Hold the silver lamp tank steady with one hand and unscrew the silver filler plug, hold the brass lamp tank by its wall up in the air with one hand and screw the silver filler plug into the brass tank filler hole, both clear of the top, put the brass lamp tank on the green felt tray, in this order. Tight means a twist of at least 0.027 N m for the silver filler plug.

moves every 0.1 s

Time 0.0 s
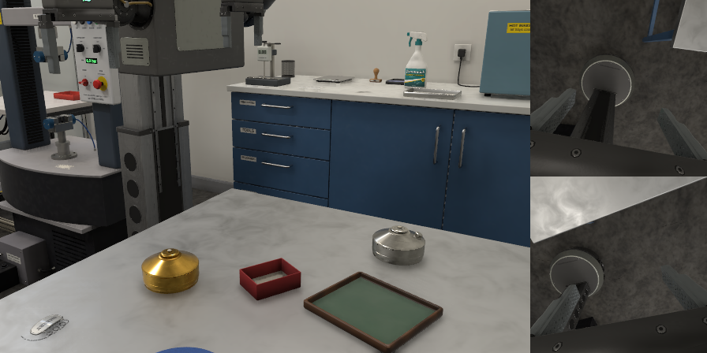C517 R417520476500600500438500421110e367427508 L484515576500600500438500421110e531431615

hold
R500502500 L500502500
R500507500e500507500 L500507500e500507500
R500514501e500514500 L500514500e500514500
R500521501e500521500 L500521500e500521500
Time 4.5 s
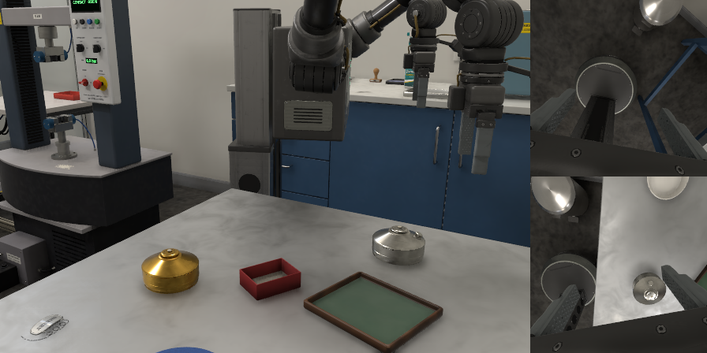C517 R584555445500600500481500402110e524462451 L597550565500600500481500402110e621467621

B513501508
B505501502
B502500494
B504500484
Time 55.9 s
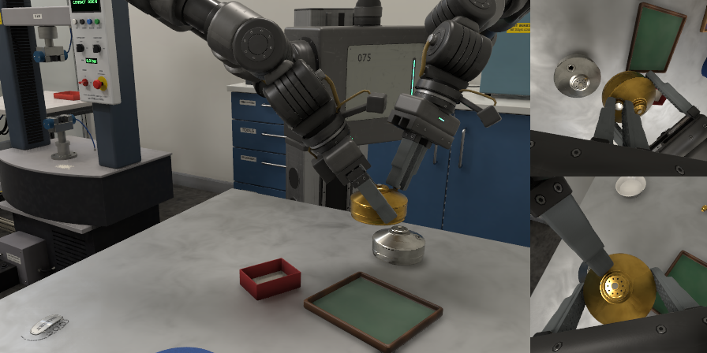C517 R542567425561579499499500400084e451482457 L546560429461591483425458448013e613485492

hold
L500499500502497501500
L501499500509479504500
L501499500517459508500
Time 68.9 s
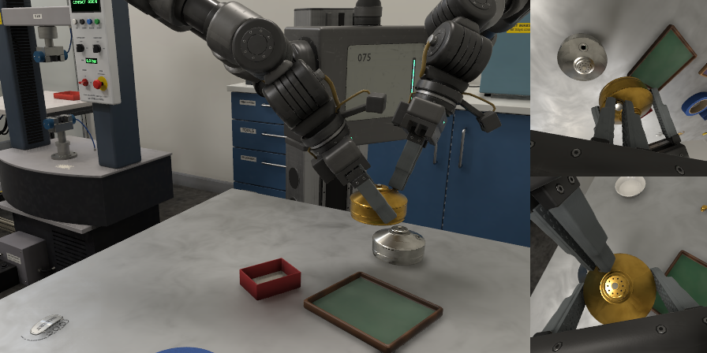C517 R541567425562579499499500400084e451482457 L546560428461591483454465419011e613485491

L501500501478553490510e500501500
L500500501485535493507
L500500500493515497500
hold
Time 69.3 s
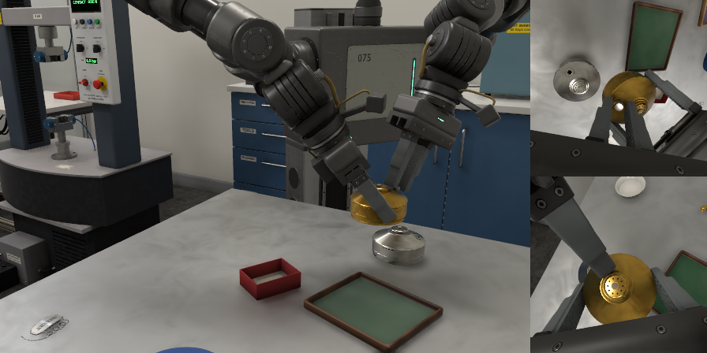C517 R541567425562579499499500400084e451482457 L546560428461591483424458451018e613485492

L500500500502497501500
L500499501509479504500
L501499501517459508500
L501498500522447510500
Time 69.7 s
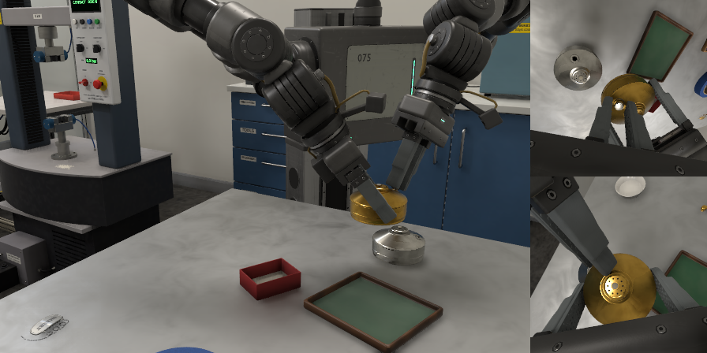C517 R541567425562579499499500400084e451482457 L546560428461591483449463422018e614487491

L501499500524444511500
L501499500524444511500
L500499501524444511500
L500499501524445510500
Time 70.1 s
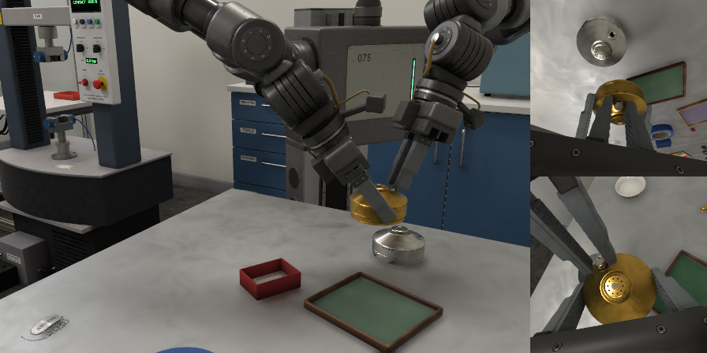C517 R541567425562579499499500400084e451482457 L546560428461590483522492403018e615493488

L500499501524445510500
L500500500524444510500
L500500500524444510500
L500500500523445510500e497510497
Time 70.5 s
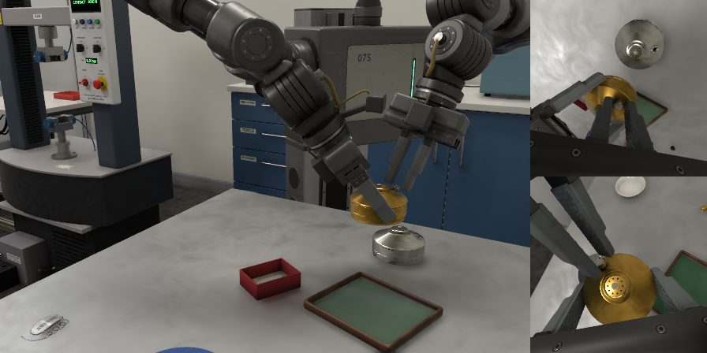C517 R541567425562579499499500400084e451482457 L546560428461591484581525447018e614499487

L500500501523445510500e500505499
L500500501524444510500e500502500
L501500501524443511500e501498500
L500500500524444511500e500498500
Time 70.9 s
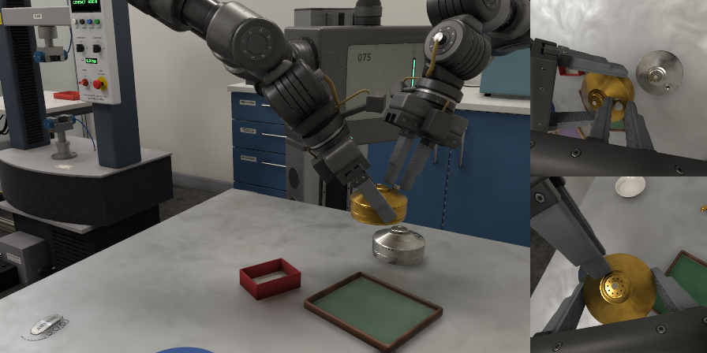C517 R541567425562579499499500400084e451482457 L547560428461591483587542526018e614500486

L501500500524444511500e500498500
L500499500524445510500e500501501
L500499500524444510500e498501500
L500500501524444510500e499501500
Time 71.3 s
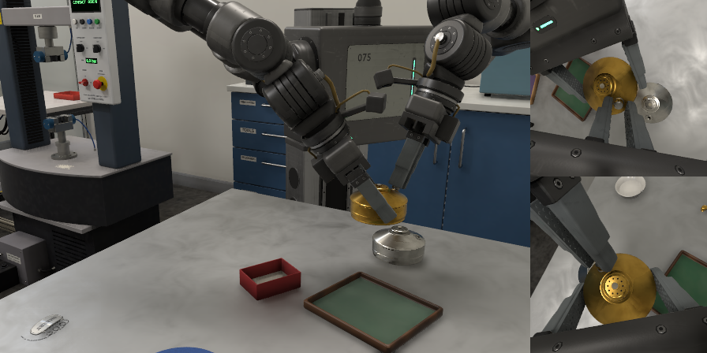C517 R541567425562579499499500400084e451482457 L546560428461591484536531588018e614500486

L500500501524444510500e502500501
L501500500524444510500e502500501
L500499500524444511500e500499500
L500500500524444511500e501500500
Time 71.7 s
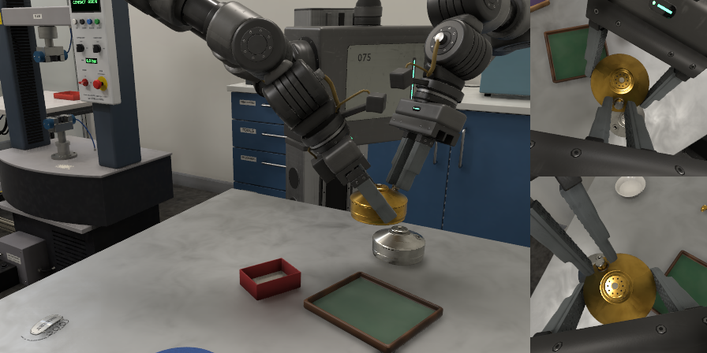C517 R541567425562579499499500400084e451482457 L546560428461591484462500592018e614500487

L500500501524444510500e499500500
L500500501524444510500e500501500
L500500501522447510500e499500499
L500500500515465507500
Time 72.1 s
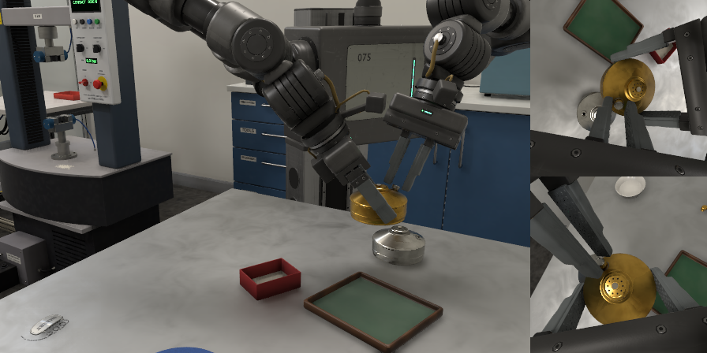C517 R541567425562579499499500400084e451482457 L546560428461591483413470540018e614500486

L501499500507484503500
hold
L500499500500500500500
hold
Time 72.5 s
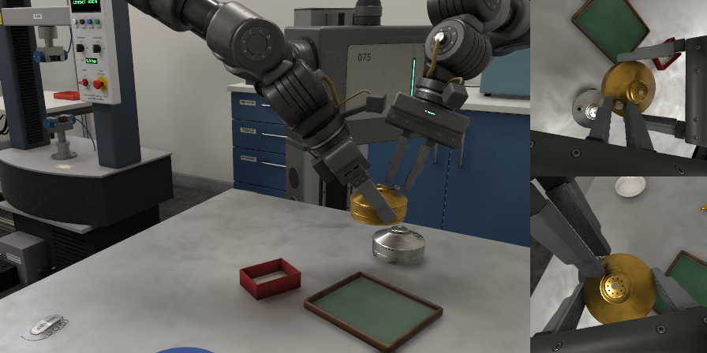C517 R541567425562579499499500400084e451482457 L546560428461591484411468533018e613500486

hold
L500501500
L499502500500500500482
hold
hold
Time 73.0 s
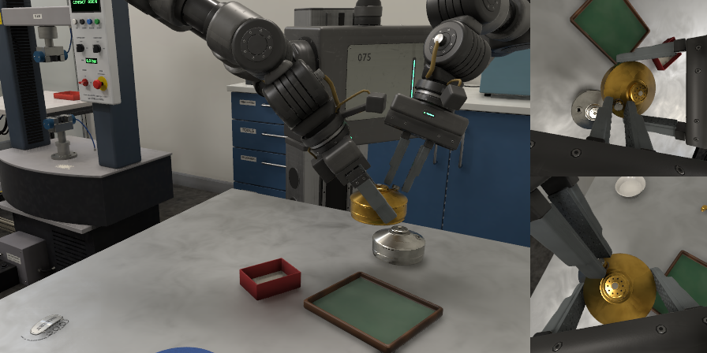C517 R541567425562579499499500400084e451482457 L546560428461591484411468534012e613500486

hold
L500499501498504499500
L500499500491521496500
L500500500482540493500e503487503
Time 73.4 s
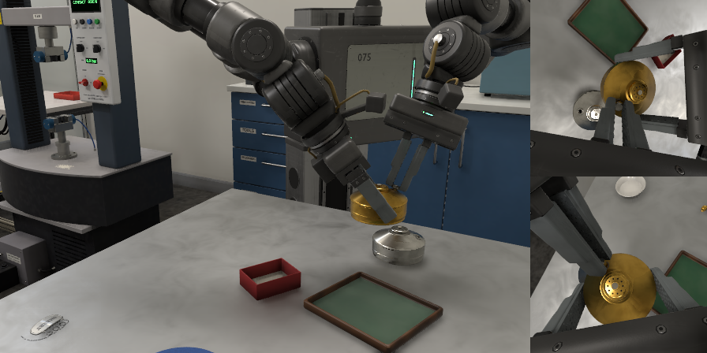C517 R541567425562579499499500400084e451482457 L546560428461591484415471544011e613499487

L500500500477552491500
L500500501476555490500
L500499501476556489500
L500500501476556489500
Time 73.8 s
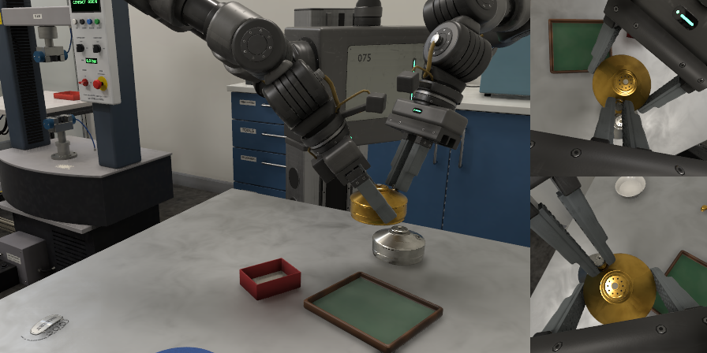C517 R542567425562579499499500400084e451482457 L546560428461591484465502594011e614494488

L500500500476556489500
L500500500476555490500
L500500500476555490500e497482507
L500499501476556490500e497485506
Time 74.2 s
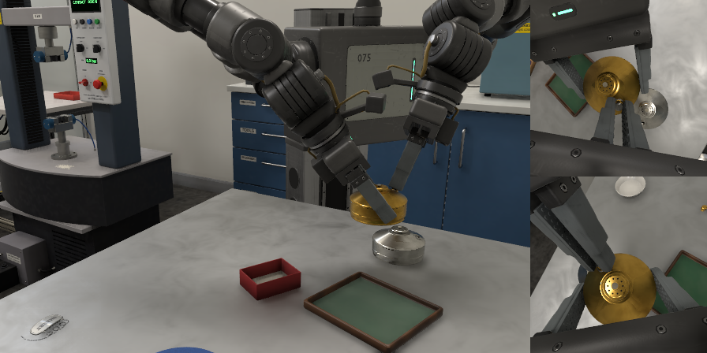C517 R541567425562579499499500400084e451482457 L546560428461591484531529591011e613488490

L500499501476556489500e498493503
L500500500476555490500e500500500
L500500500476556490500e501500500
L501500500476556490500e502501500
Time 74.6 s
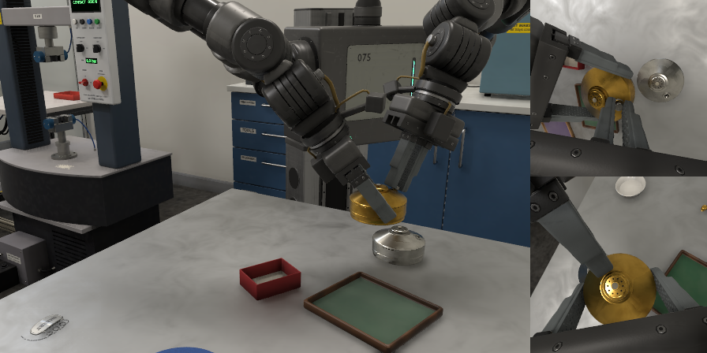C517 R541567425562579499499500400084e451482457 L546561428461591484588541522011e613486491

L500499500476556490500e501502499
L500500500476556490500e503501500
L500500500476556490500e502498501
L500500500476556490500e501498501
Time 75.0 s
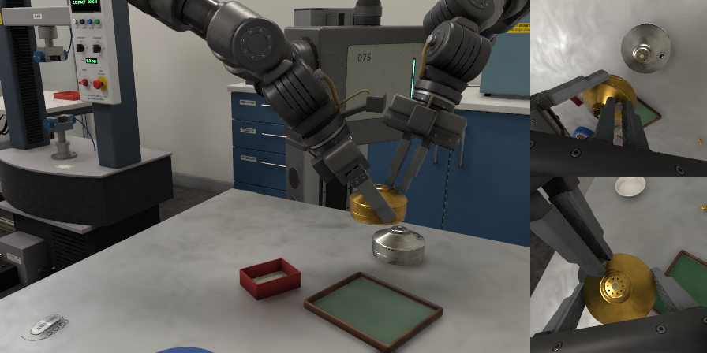C517 R541567425561579499499500400084e451482457 L546561428461591483579523443011e613486491

L500500501476556490500e501500500
L500500501476556490500e500501499
L500500501476556490500e502500500
L500500500476556489500e500500500
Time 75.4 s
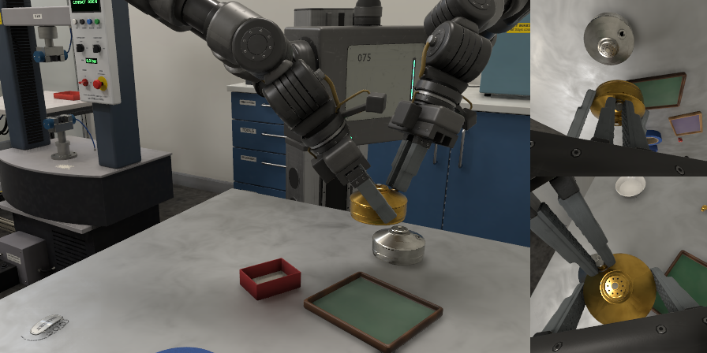C517 R541567425562579499499500400084e451482457 L546561428461591483518490402011e613486491

L500500500476556489500e500501500
L500500500476556489500e500501500
L500500501476556490500e502500500
L500500501478553490510e501501500
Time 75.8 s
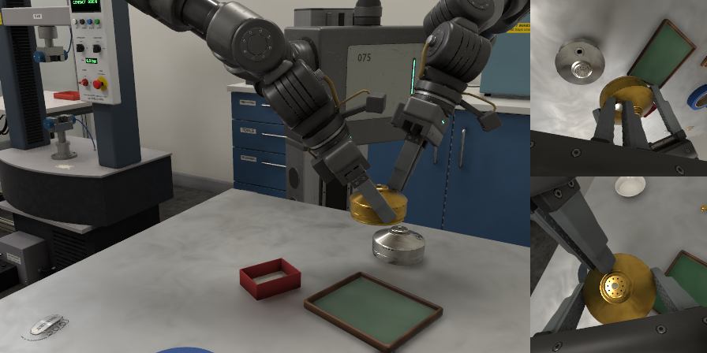C517 R541567425562579499499500400084e451482457 L546561428461591483446463425011e613486491

L500500501485535494507
L500500500494515497500
hold
L500500500501497500500
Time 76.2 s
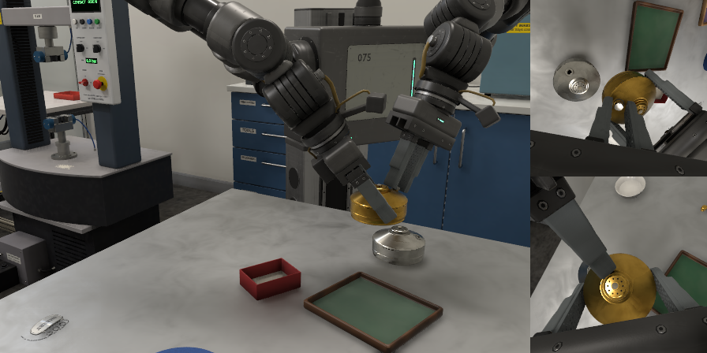C517 R541567425562579499499500400084e451482457 L546561428461591484424458451018e613486491

L500499501509479504500
L501499501517459508500
L501499500522447510500
L501499500524445510500
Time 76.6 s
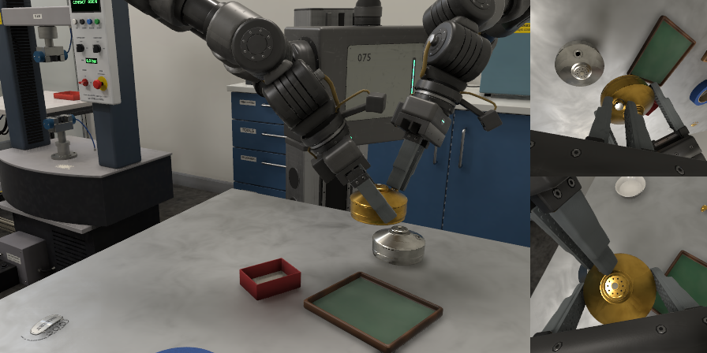C517 R542567425562579499499500400084e451482457 L546560428461591483457466416018e614489490

L501499500524445511500
L500499500524444511500
L500499501524444510500
L500500501524445510500
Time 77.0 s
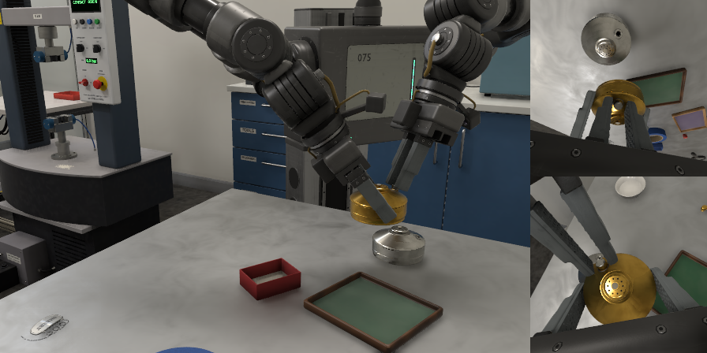C517 R541567425562579499499500400084e451482457 L546560428461591484531496405018e614495488

L500500501524444510500
L500500500523444510500
L500500500523444510500e499508498
L501500500523445510500e500502500
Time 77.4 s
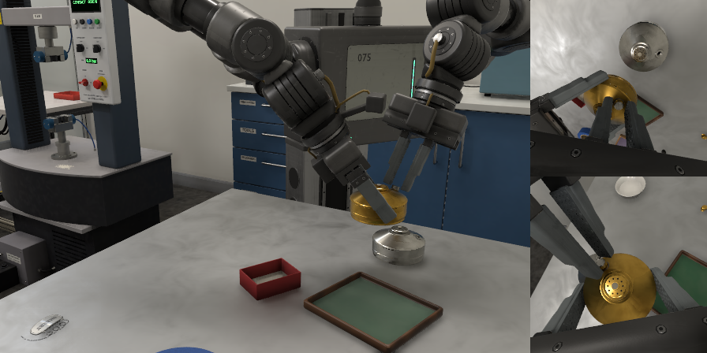C517 R541567425562579499499500400084e451482457 L546560428461591483585528457018e614500486

L501500501524445511500e500499500
L500499501524444511500e500499500
L500499501524444511500e501498500
L500500501524444510500e498499500
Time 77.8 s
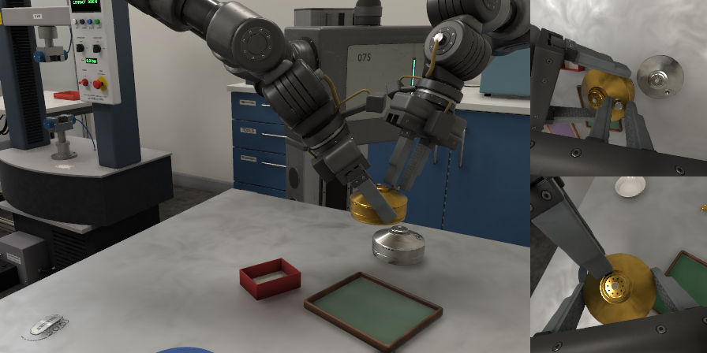C517 R541567425562579499499500400084e451482457 L546560428461591483583542536018e614500486

L500500500524445510500e497502500
L500499500524444510500e500501501
L500500500524444511500e501500500
L501500500524444510500e501498501
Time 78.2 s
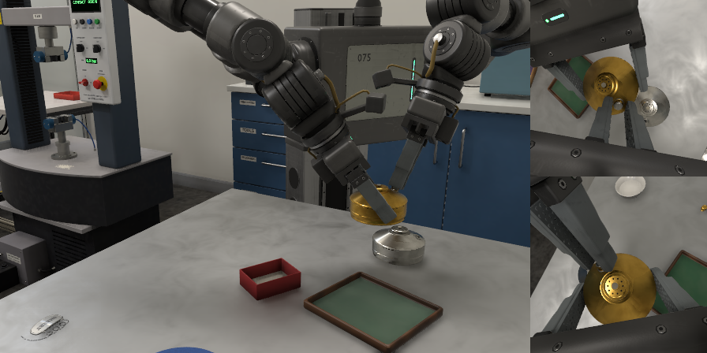C517 R541567425562579499499500400084e451482457 L546560428461591483527528592018e614500486

L500500501524444510500e499501500
L500499501523445510500e500500500
L500500500524444511500e501500500
L501500500524444511500e501500500
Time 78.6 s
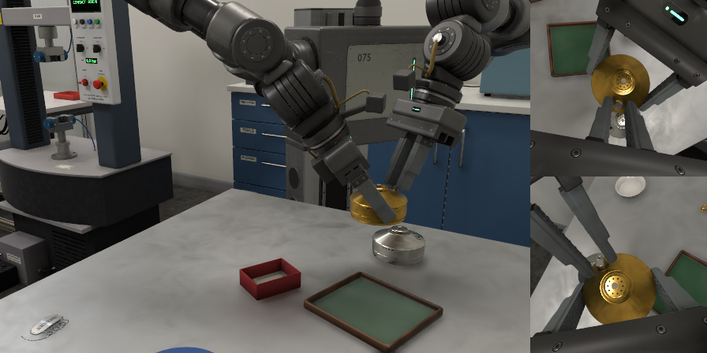C517 R541567425562579499499500400084e451482457 L546560428461591484453496588018e613500486

L500499500524444511500e500500500
L500499501522448510500e499500499
L500500501515466506500
L500500501506485503500
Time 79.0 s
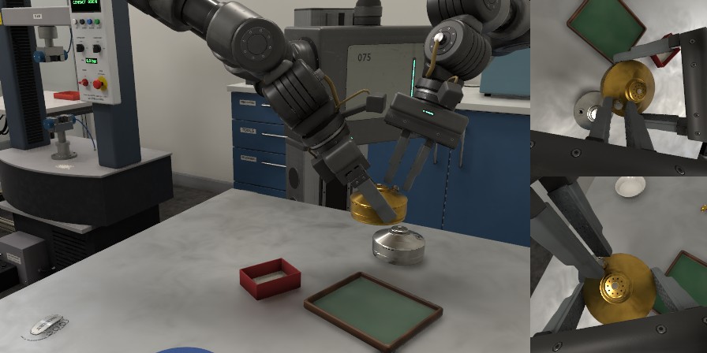C517 R541567425562579499499500400084e451482457 L546560428461591484412469537018e613500486

hold
hold
hold
L500500500
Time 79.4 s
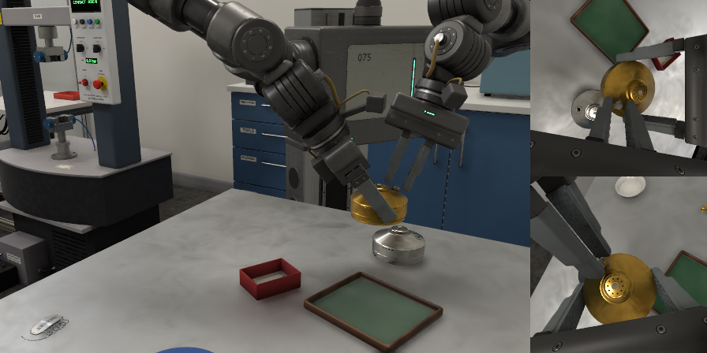C517 R541567425562579499499500400084e451482457 L546560428461590483411468534018e614500486

L500501499500500500495
hold
L500500500500500500495
L500499500500500500496
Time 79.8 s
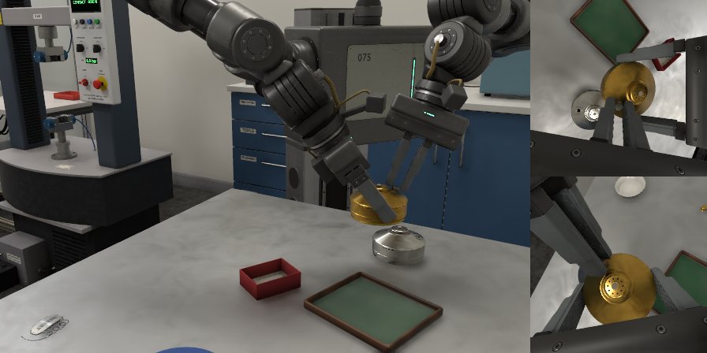C517 R541567425562579499499500400084e451482457 L546560428461590483411468534012e614501486

hold
L501500500500500500497
L501500500499504499497
L501500500492520496500
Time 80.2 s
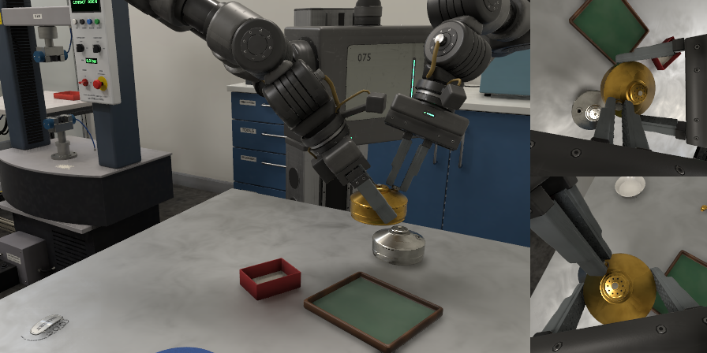C517 R542567425562579499499500400084e451482457 L546560428461591484413469537011e613500486

L500499501484538493497
L500499501478549491500
L500499501477551490500e503483505
L501499500478552490500
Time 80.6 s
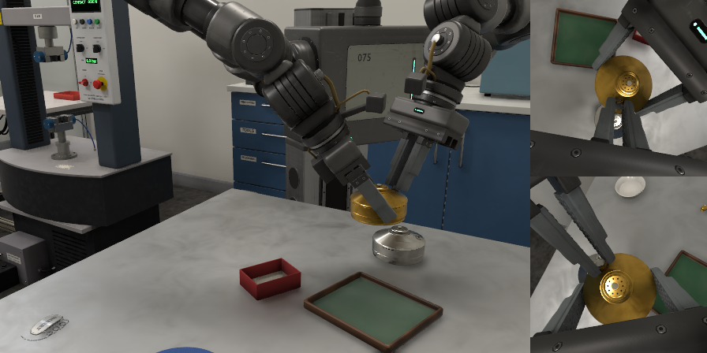C517 R542567425562579499499500400084e451482457 L546560428461591483452496588011e614496487

L501499500478552490500
L500500500478552490500
L500500500477551490500
L501499500477552490500
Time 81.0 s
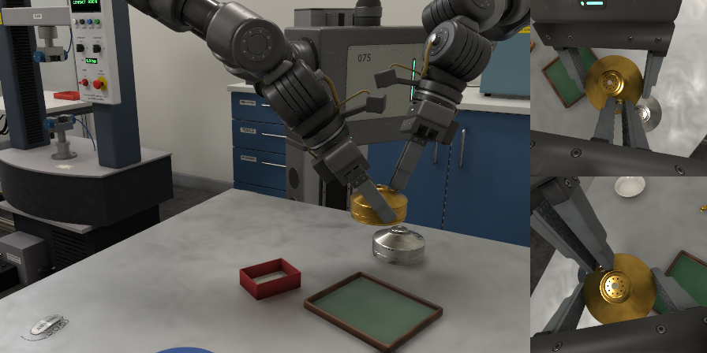C517 R541567425562579499499500400084e451482457 L546560428461591483521526594011e614490489

L501499500478552490500
L501499500478552490500
L500500500477552490500e499492503
L500500500477552491500e501497501
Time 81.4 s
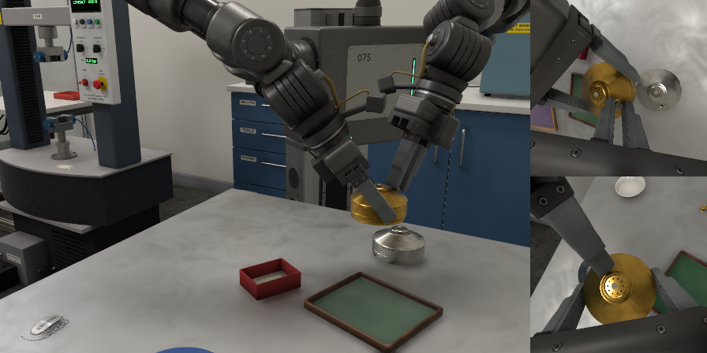C517 R541567425562579499499500400084e451482457 L546560428461591484578542546011e613486491

L501499500477552491500e501500499
L501499500478552490500e502500501
L501499500478551490500e501500500
L500499500477552490500e500499500
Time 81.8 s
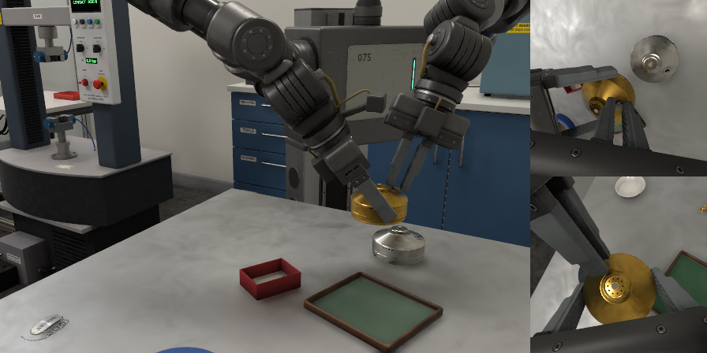C517 R542567425562579499499500400084e451482457 L546560428461591484590533472011e613486491

L500500500478552491500e501500500
L501499500478552491500e501500500
L501499500478552490500e501501500
L500499500477552490500
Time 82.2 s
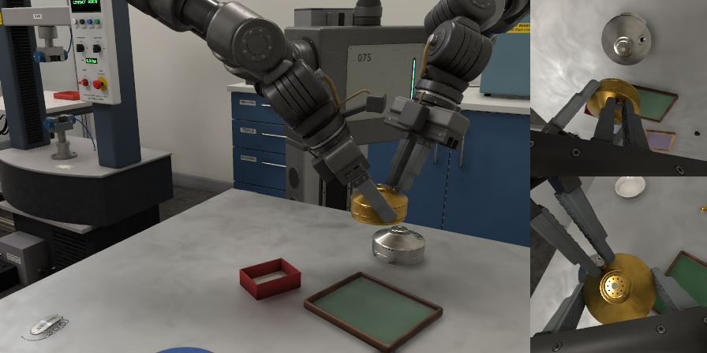C517 R542567425562579499499500400084e451482457 L546560428461591484551506414011e613486491

L500499500477553490500e500499500
L500500501478552490500e501501500
L501500501478552491500e502502499
L501500500478552490500e500499501
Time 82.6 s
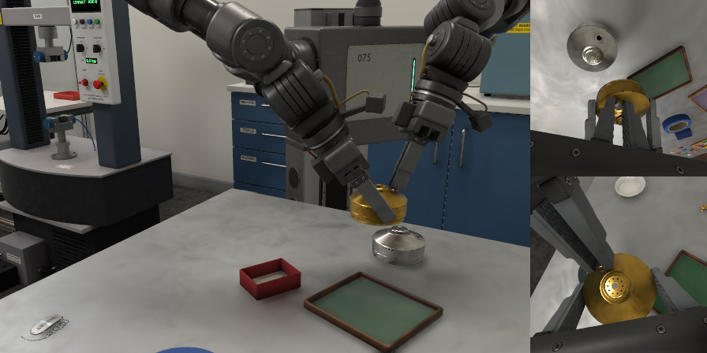C517 R541567425562579499499500400084e451482457 L546560428461591483482475405011e613486491

L500499500478553490500e500499501
L499499501478553490500e500499501
L500499501479550491510e501500500
L500500500486533494507
